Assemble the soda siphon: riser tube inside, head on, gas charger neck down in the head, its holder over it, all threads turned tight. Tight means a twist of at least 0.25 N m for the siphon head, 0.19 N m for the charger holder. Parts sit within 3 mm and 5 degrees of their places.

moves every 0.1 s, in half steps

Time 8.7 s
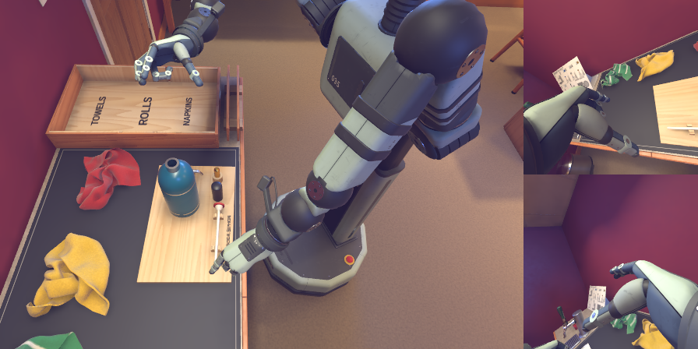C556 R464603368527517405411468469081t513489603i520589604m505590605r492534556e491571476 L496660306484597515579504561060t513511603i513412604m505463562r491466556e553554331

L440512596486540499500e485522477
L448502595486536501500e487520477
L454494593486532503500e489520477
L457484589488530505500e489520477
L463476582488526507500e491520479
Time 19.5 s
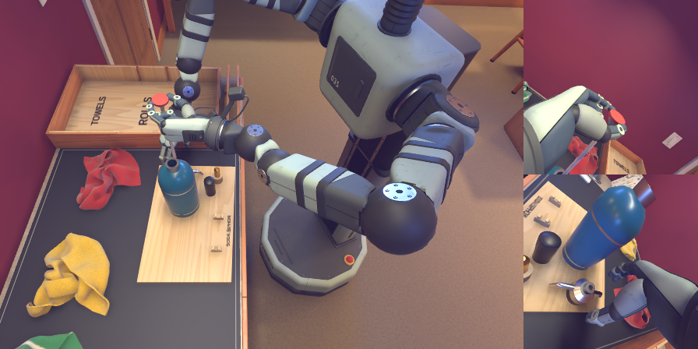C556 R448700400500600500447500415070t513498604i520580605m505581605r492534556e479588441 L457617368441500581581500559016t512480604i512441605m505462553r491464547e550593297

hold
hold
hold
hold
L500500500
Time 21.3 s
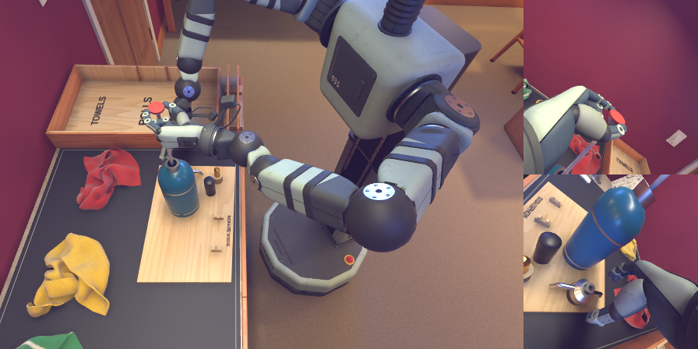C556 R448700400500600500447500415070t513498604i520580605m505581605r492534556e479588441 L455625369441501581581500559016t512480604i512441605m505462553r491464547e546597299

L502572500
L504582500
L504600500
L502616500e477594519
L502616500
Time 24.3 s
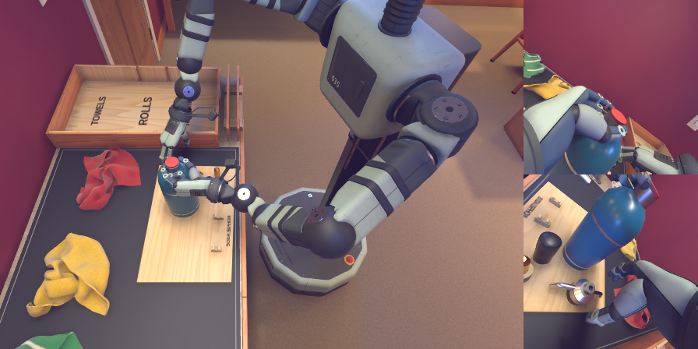C556 R448700400500600500447500415070t513498604i520580605m505581605r492534556e479588441 L455671369441501581581500559020t512483605i512439605m505462553r491464547e538632308

L524496470t500501500i500500499
L541496447t500505500i500496500m500500501r500500501
L552498433t500508500i500491500m500501504r500501504
L546520433500506494500t500510500i500489500m500502506r500502505
L533542446497512490500t500511500i500489500m500501506r500502505
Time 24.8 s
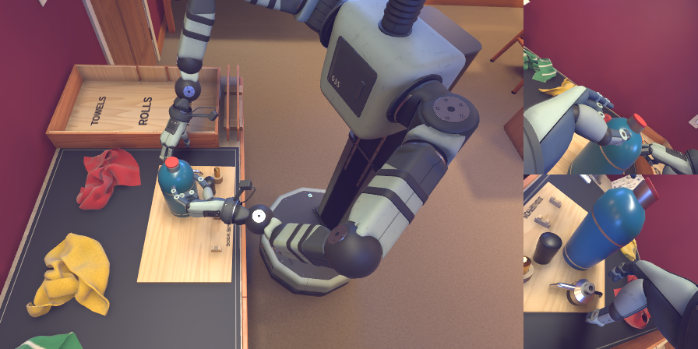C556 R448700400500600500447500415070t513498604i520580605m505581605r492534556e479588441 L465674354443503582582498557032t512492605i512430605m505464558r491466552e546629299

L514548465495512488500t500511500i500489500m500500505r500501504
L503540486497510490500t500511500i500489500
L500522496t500511499i500489499r500500502
Lt501510498i501490498m500500501
L502498502498500500500
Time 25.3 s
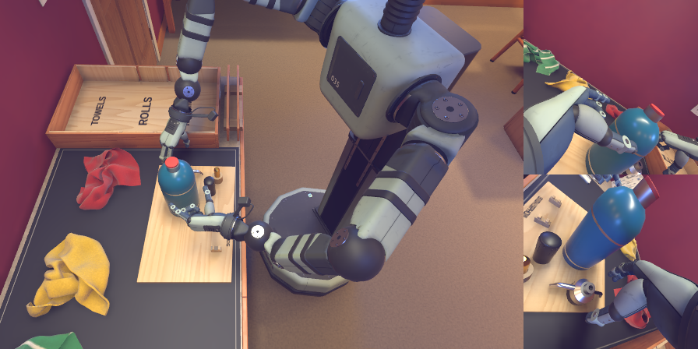C556 R448700400500600500447500415070t513498604i520580605m505581605r492534556e479588441 L466681351448507585585494552055t512507604i512414604m505464562r491466555e548630298

L502498502
Li500499500
Lt500502500i500498500m500499502
Lt500508497i501492496m499496512r500499507
Lt499514493i503486492m498473532r499488530
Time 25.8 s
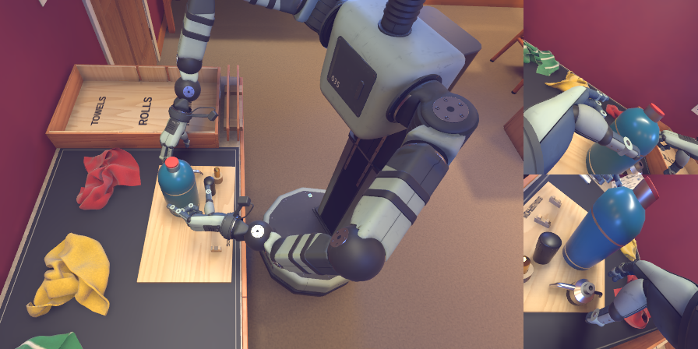C556 R448700400500600500447500415070t513498604i520580605m505581605r492534556e479588441 L466681351449508585585495552068t513515601i514408602m505462570r491466560e548629298

Lt498516489i504482488m498445531r498452541
Lt499513489i504485489m499434515r498427524
Li502489491m500453499r500440504
Li501494493r500469492
Lt501501498i500498497m500490495r500487493
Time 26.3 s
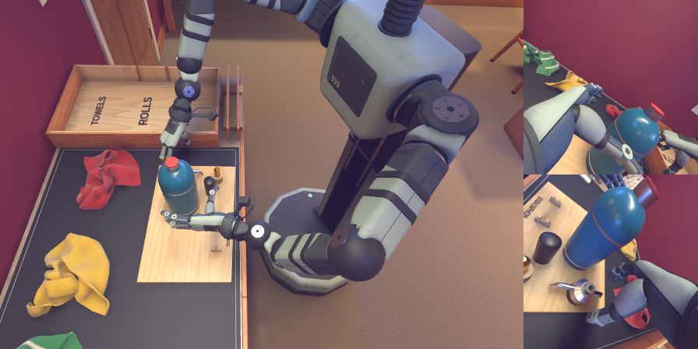C556 R448700400500600500447500415070t513498604i520580605m505581605r492534556e479588441 L466681351449508585585495552081t512531589i518389590m503394593r490395591e548629298

Rt500501500i500498500m500499500 Lt501500500i500504503m500498500r500497499
R504510496t500503500 L495498512t501497503i500507505m500503503r500503503
R505528490t500508501i500495501m500496500r500500499 L486498527t500496505i500506505r500504504
R507544486t500501500i500500501m500499500r500500499 L476498542t500496504i500506504m500505504r500504503
R507554486i500501500r500501500 L471498552t500497503m500504503r500503502
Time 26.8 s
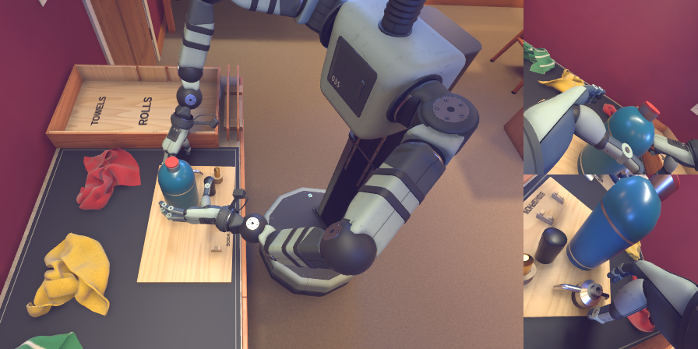C556 R449706397500600500447500415063t513502605i520578606m505578605r492534555e477593439 L462681357449508585585495552081t513527594i517397596m503396596r490396593e545630301

R505554488r500500501 L467498556502500502500t500498502
R504550494 L467498556t500497502r500501501
R502542498 L473498550t500500499
R502536500 L478496541i500499500r500499500
R504524500 L488496527t500499500r500500501
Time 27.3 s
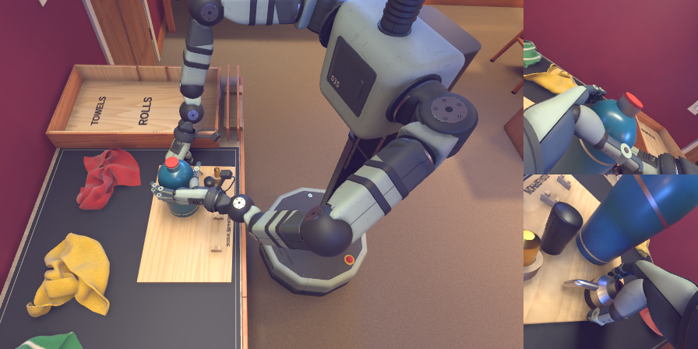C556 R449719396500600500447500415066t513500604i520579605m505579605r492534556e476604436 L454680370449507586585495552081t513525594i517398596m503398598r490397594e538633310

R504510500 Lt500494504i500503502m500501501
L502500500t500488506i500507503m500503501r500501500
Lt500502499i500501500m500499500
Rt500501500i500499500m500499500 Lt500502499m500499500r500501500
Rt500504500i500495500m500496500 L502498500500498500500t500501500i500501501m500502502r500504503
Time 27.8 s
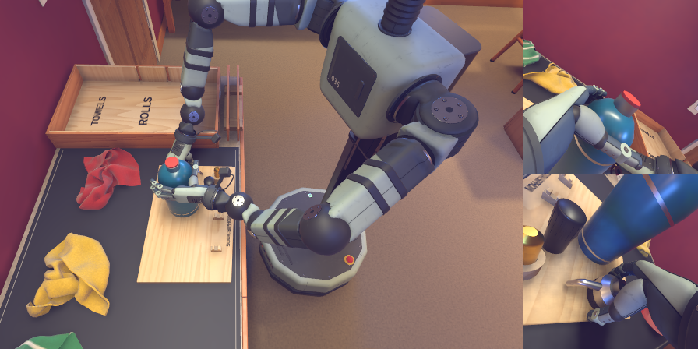C556 R449719396500600500447500415065t513501604i520578605m505578605r492534556e476606436 L454680370448507585585495552081t513521597i517400597m503399598r490399595e537634311

R500498502500502500500t500505500i500494500m500495500 Lm500505503
Rt500505500i500494500m500495500 Lt500496502m500505503r500505503
R502498500500500500500t500505500i500494500m500495500 Lt500497502i500503502m500505503r500505503
Rt500505500i500495500m500495500 Li500503503m500505503r500505503
R502498500500500500500t500505500i500495500m500495500 Lt500498501i500503502m500505503r500505503
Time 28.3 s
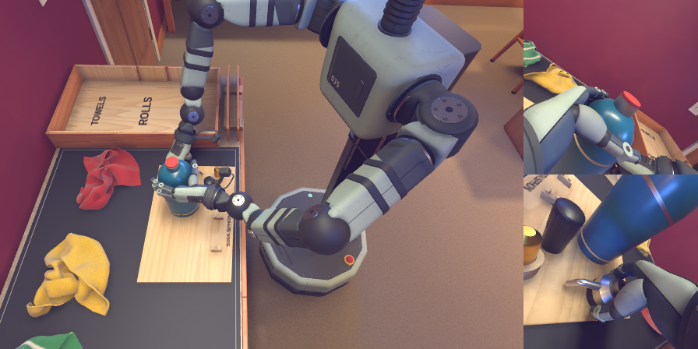C556 R449719396500600500446500416050t513507604i520570605m505571605r492534556e476606436 L454680370448507585585495553081t513517600i517404601m503407603r490406600e537634311

Rt500499500i501500500m500495500 Lt500498501i500505503m500505503r500505502
Rt500501500i500499500m500499500 Lt500497502i500508504m500505502r500505502
Rt500511499i499495500m500496499r500500498 Lt500497502m500505501r499500500
R504498502500498500500t501521497i499490499m500492498 Lt500495503i500506502m500505500
Rt501525496i499488499m500490498r500500497 Lt500493503m500499500r500499500
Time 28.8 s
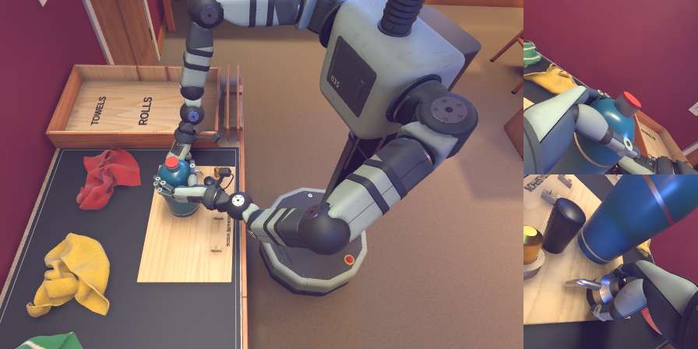C556 R449719396500600500447500415047t513509604i520569605m505569605r492534554e476606436 L454680370448507585585495553081t513513602i517414605m503412605r489408601e537634311

Rm500490498 Lt500498501i500505501m500499500
Rt502524496i499487498m500487497r500500498 Lt500496501i500502500m500501500r500501500
R502484500r500500498 Lt500489503i500506502m500506501r500503501
R500462502r500500498 Lt500479504i500510502m500509501r500504501
R500430504 Lt499476503i499513502m500510500
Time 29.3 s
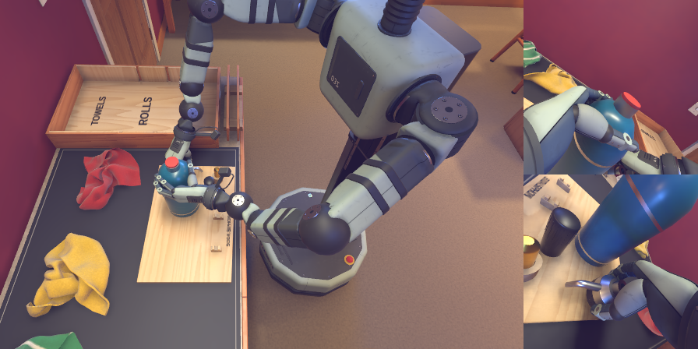C556 R449714396500600500447500415046t513509604i520568605m505568605r492534551e476603436 L454680370448506585585495553076t515505605i518419607m503413606r489409602e537633311

R500402506t502525495m500488497r500500498 Lt497479503r500505501
R500382508 Lt495481502i499511500m500513500r501505501
R500372508 Lm501514500r501508502
R500370508r500501498 Lt494482501
R500370508 Lt493482501i499507500
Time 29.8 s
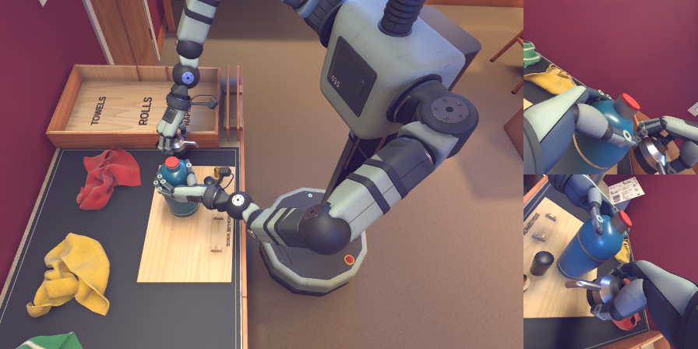C556 R449683398500600500447500415046t513509604i520568605m506568605r492534549e483576442 L454680370448506585585495552070t516502606i518425607m503415605r490411602e537633310

R500366504500498500500
R502370498500494500500
R508400463500490500500r500501499
R517444419502488500500 Lt492483501
R521484390502488500500 L502508500
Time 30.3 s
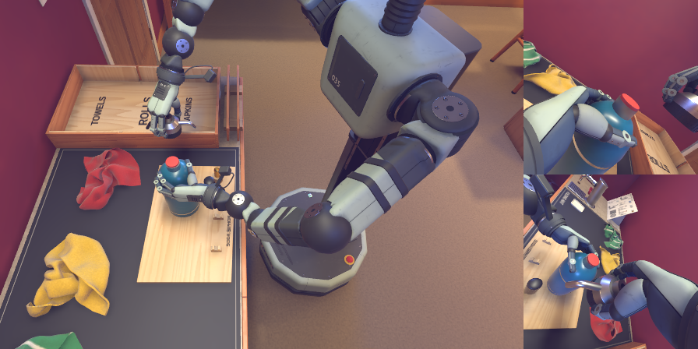C556 R451659388500600500453500412046t513509604i520568605m506568605r492536547e497559442 L454679370448506585585495553069t515501606i518425606m504415605r490411602e537633310

R523508386500490500500 L502510500
R520516409498494500500 L504512502
R514512437498496500500 L504514502t491482501m501512500
R508506467 L504514502
L504514502t489482501
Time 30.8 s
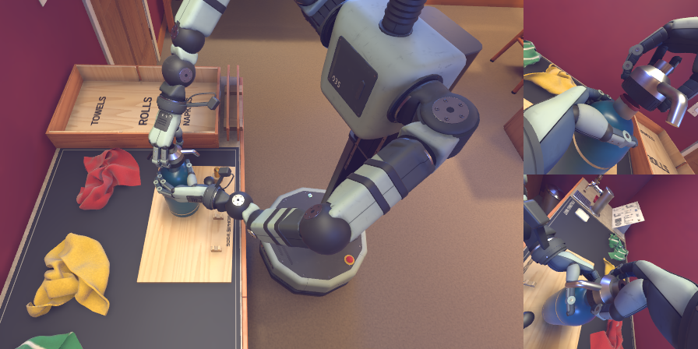C556 R454662370500600500457500410046t513509604i520568605m506568605r492536547e497563429 L454680370448506585585495552069t516502606i519425606m504415605r490411602e537634311

hold
hold
hold
Lt488482500i498505500r501506501
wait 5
Lt487483500r501507501
R498498500t503525496r500501500
hold
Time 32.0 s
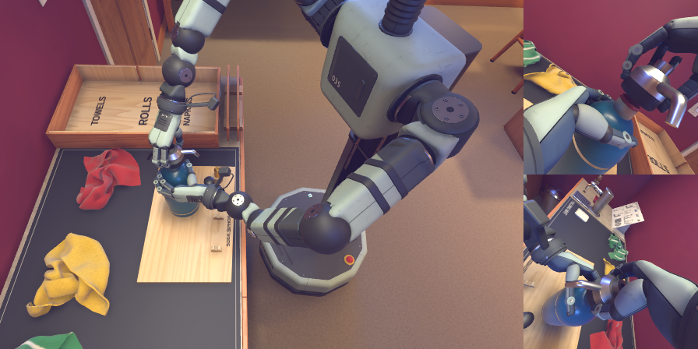C556 R454662370500600500457499410046t513509604i520568605m506568605r492536547e497563429 L453680370448506585585495553069t516502605i519425606m504416605r491412602e537634311

R500500502
hold
hold
hold
R498502502
R496506502 Lm501512501r500507502
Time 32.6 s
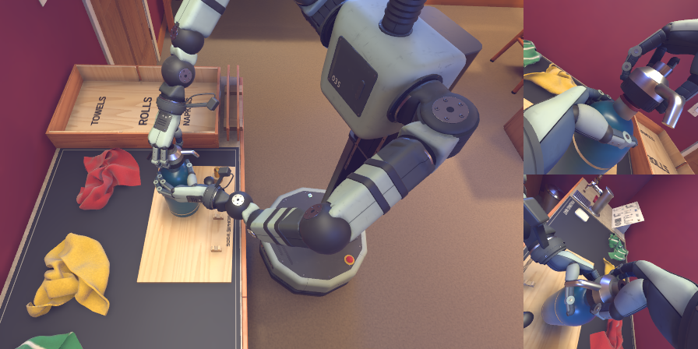C556 R454662370500600500457499410046t514509605i520568605m506568605r492537547e497563429 L453680370448506585585495553069t516502605i519426606m504416605r491412602e537634311

R494510502
R496510502
R500510502
R502510502
R502510502
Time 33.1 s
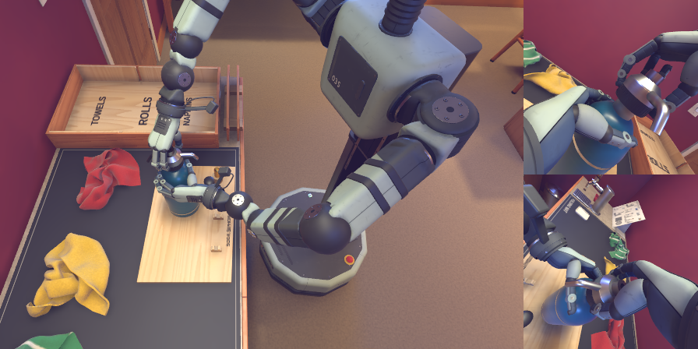C556 R453665370500600500457500410046t514509605i520568605m506568605r492537547e495565428 L453680370448506585585495553068t516502605i519426606m505416606r491412602e537634311

R500510502
R500512502
R500514502
R502512500
R502498502 L500500502500500500500
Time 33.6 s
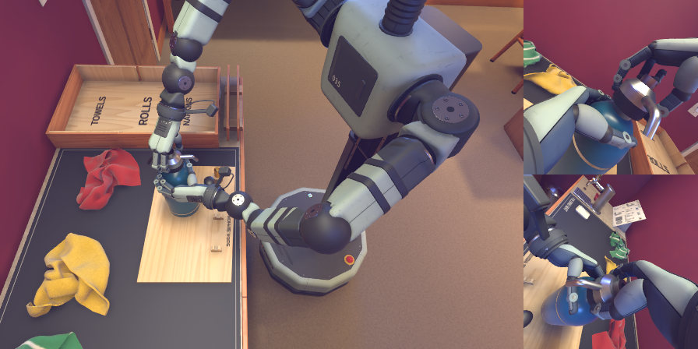C556 R453667370499600499457499410046t514509605i520568605m506568605r492537547e494567427 L454680370448506585585495553068t515502605i518426606m505417606r491412602e537634311

L500500502
hold
Lt491483501i500503501m500510500
Rt501525495m499489498 Lm500509500
Li500503500
R502500500500512500500
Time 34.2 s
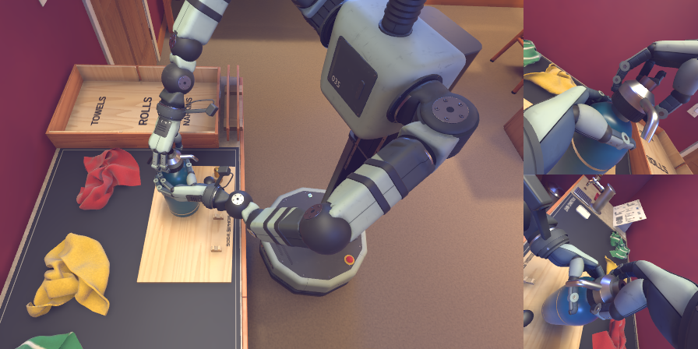C556 R453667370500600500456500410046t513509605i520568605m505568605r492537547e494567427 L453679370448505585585494553068t512503605i518428607m505417606r491413602e537633311

R502500500500550498500
R500502502500586498500
R500502502500602500500 Lt493483501i500502500
R500502502502606500500
R498502502502606500500
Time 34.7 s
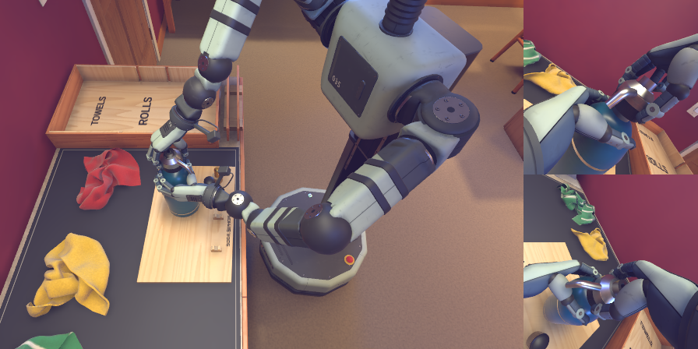C556 R453667370501600500409500459046t513510605i520568605m505568605r492537547e504564415 L453679370448505585585494552067t512502605i518428606m505417606r491412602e537633311

R498502504502602500500
R498502504500568502500 Lt494483501m500510500
R498502504500530502500
hold
Lt495484501
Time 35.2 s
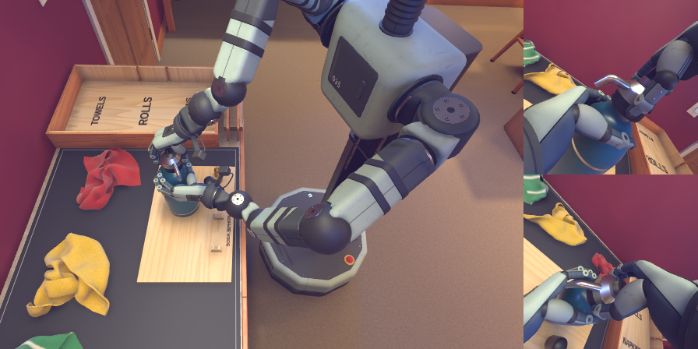C556 R452667370499600499400499508046t513509605i520568605m505568605r492537547e509569406 L453679370448505585585494552067t512502605i518428606m505417607r491412602e537633311

Rt501520497i499490499m500491498 L502506500
R500500504500498498500t500508500i500496500m500496500e488504505 L502508500
R500498504500496500500t500499500i500501500m500501500e485504511 L504510500500500502500
R498500504500496500500e485504511 L504514502t496484501
R500500502500496500500i500501500m500501500e487504509 L506514502498502502500
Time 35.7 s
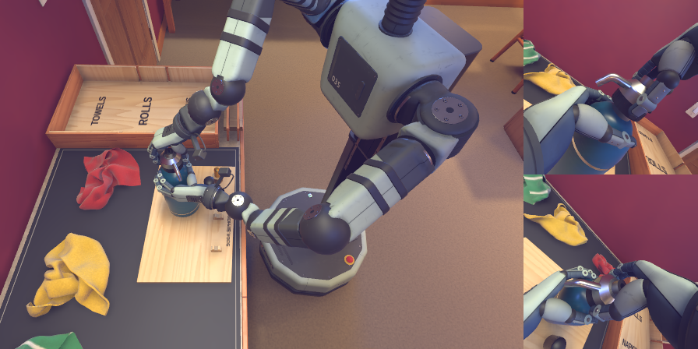C556 R452667370500600500400500506050t513506605i521569605m505569605r492537547e507569407 L453679370448504585585495552066t515501606i519427606m506417606r491412602e537634311

Rt499500500i500501500m500501500e484506507 L506514500
R500496502500500500500t499499500i500503500m500503500
R500480502t499495500i500506500m500506500r500499502e489496515 L504512502500500498500
R500460502t500491500i499509500m500509500r500499504e497484520
R504444502498492504500t500493500r500499504e508468528
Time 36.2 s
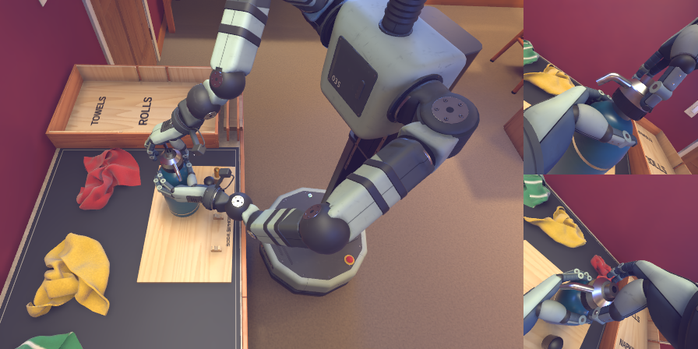C556 R452661370499600500400499505065t513500605i520577605m505577605r492536550e505567411 L453679370448503586585496552066t516501606i519427606m506417607r491412602e537635311

R508438504495478508500t500497500r500499505e516456537
R510450505489454519500r500499504e509454554
R513470509484432529500r500499504
R515484509482422533500r500499502
R517486509480420533500
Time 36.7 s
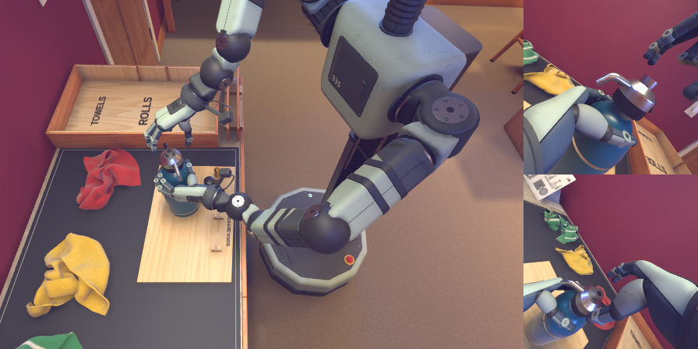C556 R455652371482597483413476456068t512499605i520579605m505579605r492534555e505557426 L454679370448504586585496552066t516501606i519427606m506417607r491412602e537635311

R515486509480426531500
R513488509482434529500 Lt492484501m498511500r500508502
R509488509484442527500
R506490508487450523500
R504492504491464517500
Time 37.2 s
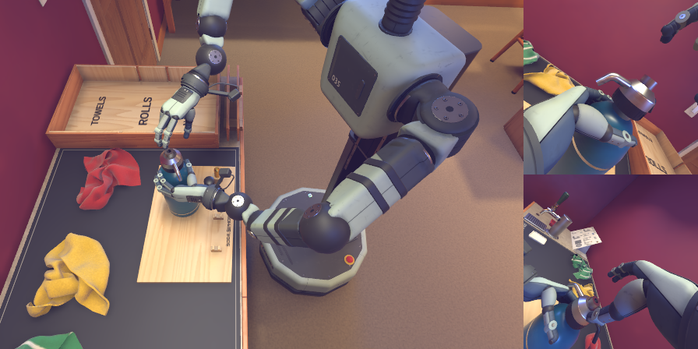C556 R458649372475588459455452424068t512499605i520579605m505579605r492534555e492563451 L453679370448504585585496552067t516501606i519427606m505417607r491412603e537635311

R502498500495482508500
R500500500498494502500
hold
hold
R502500500
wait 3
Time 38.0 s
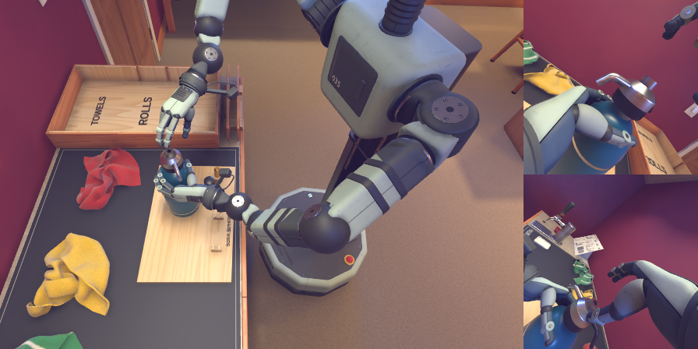C556 R458649372476587457460450423068t512499605i520579605m505579605r492534555e490566454 L453679370448504586585496552067t515501606i519427606m505417607r491412603e537635311

R511530477498502498500
R519558453
R514560437 L504514500
R500540432
R474518433
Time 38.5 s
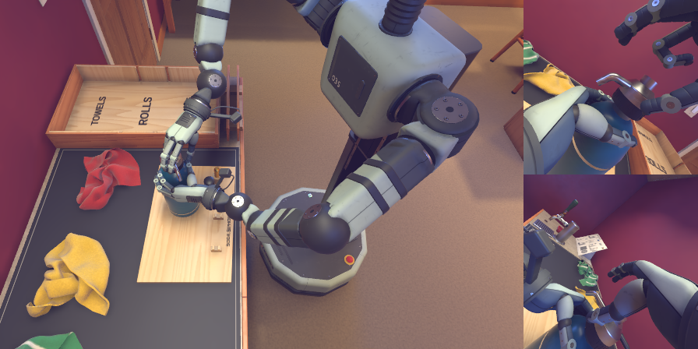C556 R460659360476587456459450424068t512499605i520579605m505579605r492534555e485574441 L453679370448503586586496552067t515501606i519427606m505417607r491412603e537635311

R448504441
R428498464
R415498493
R420498529t500502500
R436500560t499502500
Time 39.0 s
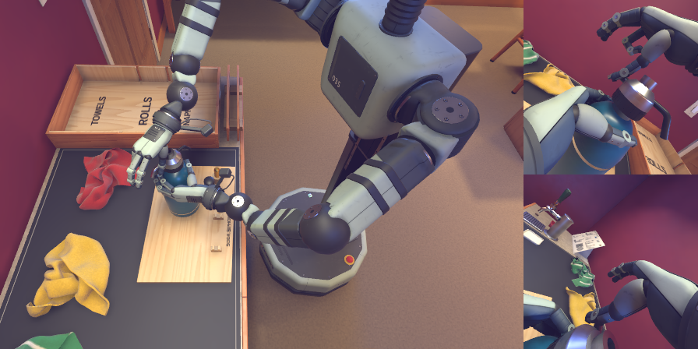C556 R444660353476587456459450424069t514498605i520579605m505579605r492534555e482580437 L453679370448503586586496552067t515501606i519427606m505417607r491412603e537635311

R465498580
R495498588e494496568
R535500578t498500500
R562502562t498499500
R580500529
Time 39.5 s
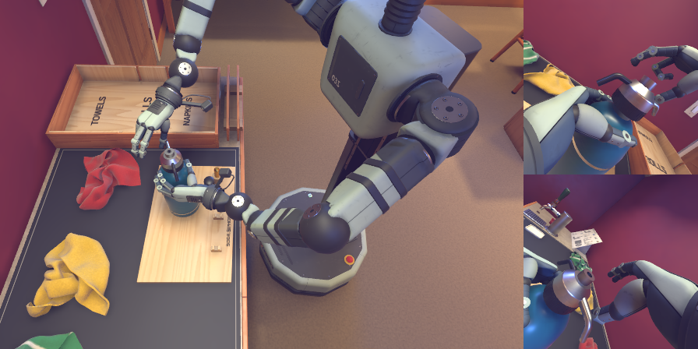C556 R444660374476587456459450424065t512501605i520579605m505579605r492534555e482577453 L454679370448504586585496552067t515501606i519427606m505417607r491412603e537635311

R586500495t499497499
R578500459t500497499
R560500432500500498500t501497499
R527502416t502499500
R493500412t503500500
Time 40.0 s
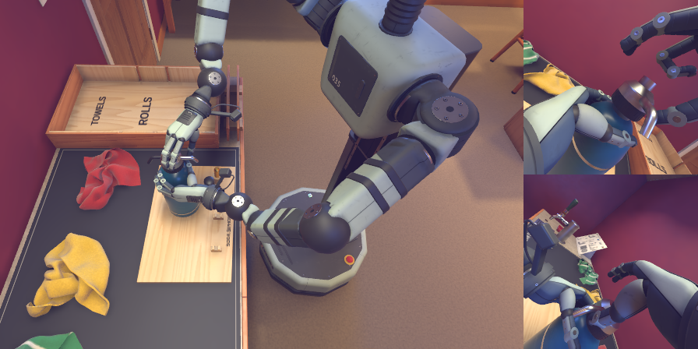C556 R460660363476587456459450424069t510497604i520579605m505579605r492534555e484575443 L454679370448503586586496552067t515501606i519427606m505417607r491412603e537635311

R457498426t503501501 Lt491483501m500510500r500507502
R433498448t503502501
R417498485
R415498517t501503501
R429498552t499503500
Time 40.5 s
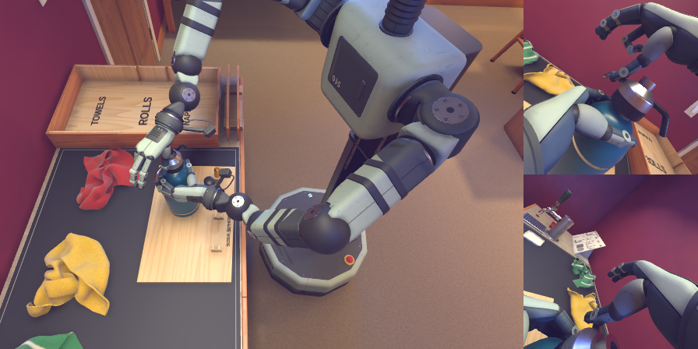C556 R443660353477587456458450424069t515497605i520579605m505579605r492534555e483580436 L454679370449503586586496552067t515502606i519427606m505417607r491412603e537635311

R452498575t498503500
R487500587
R521500585t497500500
R554500567e506484558
R575500542t498497500
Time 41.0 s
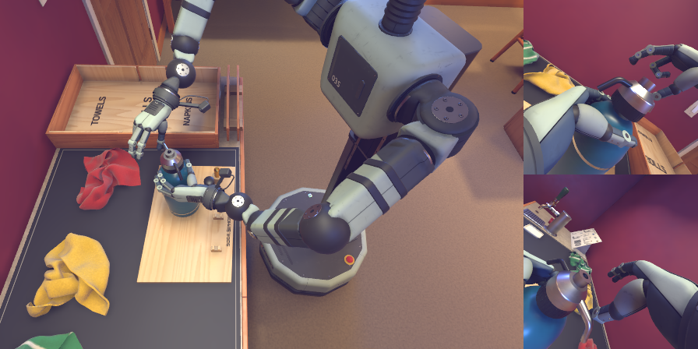C556 R441660371476587456458450424064t513502605i520579605m505579605r492534555e482578451 L454679370448504586586496552067t515502606i519427606m505417607r491412603e537635311

R585502507500500500500
R582502473t500496499
R564500440
R539500419
R503500414t502499500
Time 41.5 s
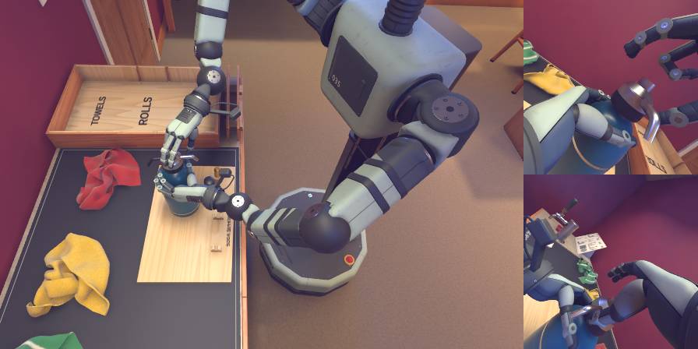C556 R460660364476587456459450424069t510497604i520579605m505579605r492534555e484575444 L454679370449504586586496552067t515502606i519427606m505417607r491412603e537635311

R471500420
R440498444t502501500
R420498471t502503501
R414498507
R422498539t500504501
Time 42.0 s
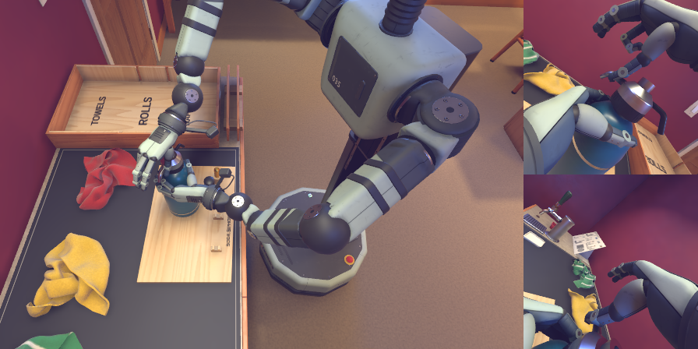C556 R447660352476587456458450424070t514497604i520579605m505579605r492534555e483579436 L454679370449503586586496552067t515502606i519427606m505417607r491412603e537635311

R444498570
R473500586t498502500
R511500587
R543500576t497499500 Lt491483501i500502501r500507501
R569500550
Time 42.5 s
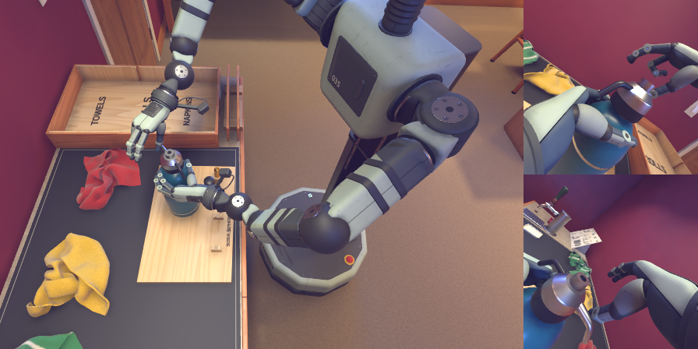C556 R441660372476587456458450424065t513502605i520579605m505579605r492534555e482578450 L454679370448504586586496552067t515502606i519427607m506417607r491412603e537635311

R583502521t498497499e507486522
R585502483e505490492
R574500457t501497499
R546500463t502497500
R517500483
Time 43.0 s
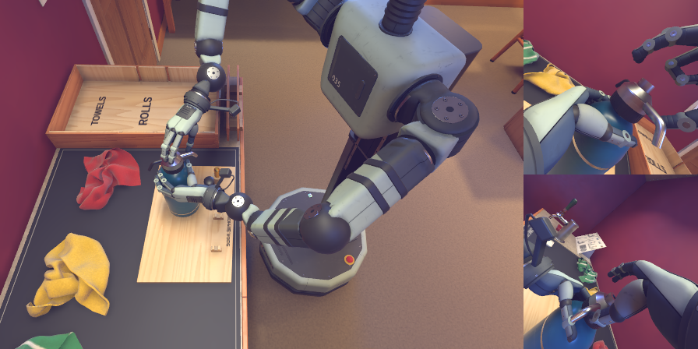C556 R459660369476587456459450424068t510499604i520579605m505579605r492534555e484575448 L454679370449503586586496552067t515502606i520427607m506417607r491412603e537635311

R502500498t503499500
hold
R500496502
R500482502t502501500
R498466502502498500500
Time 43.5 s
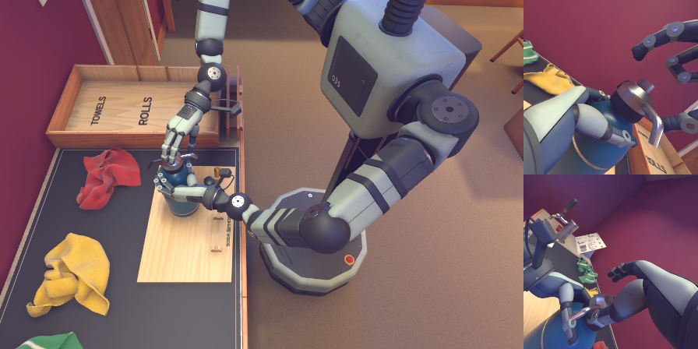C556 R460659369476587456458450424069t513497604i520579605m505579605r492534555e485573448 L454679370448503586586496552067t515502606i520427607m506417607r492412603e537635311

R492462504510482501500
R486464505520464501500t499501500
R480482503532442500500
R480500499542424501500
R482516499546416501500
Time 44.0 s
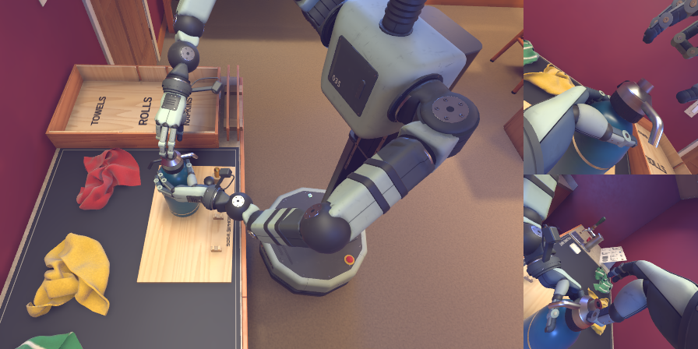C556 R457652370488593466485465408068t513499604i520579605m505579605r492534555e489567447 L454679370448504586586496552067t515502606i520427607m506417607r492412603e537635311

R484522499546416501500
R486524499542426499500
R490528499536436500500
R494540500520462499500
R498552502508486500500
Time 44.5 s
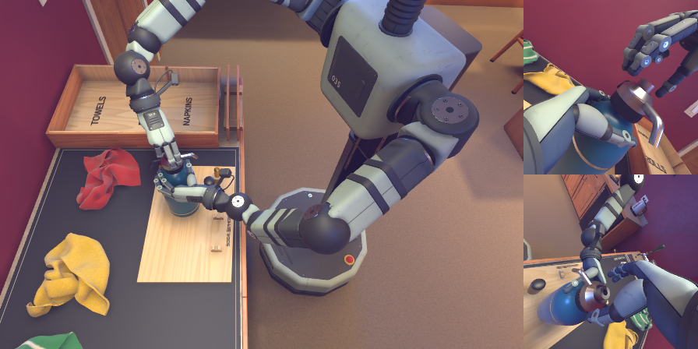C556 R453660370500600500549500413068t513499604i520579605m505579605r492534555e484580432 L454679370449503586586496552067t516502606i520427607m506417607r492412603e537635311

R500550504
R500540502
R500522500
hold
hold
